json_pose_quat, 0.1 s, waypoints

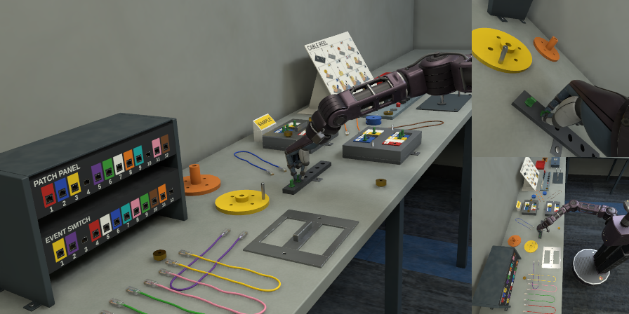R 668 -211 28, 0 0 -100, 99 -16 0, 0, tips 12 32 105, 13 47 106, 6 36 62, -8 34 56, -18 33 50. Base. Camera 260 1039 529, 40 -86 -32, -91 -40 -8
{"arm": {"position": [0.668, -0.211, 0.028], "rotation": [0.002, -0.761, -0.648, -0.001], "gripper": 0.000, "thumb": [0.012, 0.032, 0.105], "index": [0.013, 0.047, 0.106], "middle": [0.006, 0.036, 0.062], "ring": [-0.008, 0.034, 0.056], "little": [-0.018, 0.033, 0.050]}, "base": [0.000, 0.000, 0.000]}

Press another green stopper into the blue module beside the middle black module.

{"arm": {"position": [0.668, -0.212, 0.062], "rotation": [0.001, -0.759, -0.652, 0.006], "thumb": [0.013, 0.043, 0.102], "index": [0.015, 0.037, 0.103], "middle": [0.006, 0.036, 0.060], "ring": [-0.008, 0.034, 0.053], "little": [-0.018, 0.033, 0.048]}, "base": [0.000, 0.000, -0.001]}
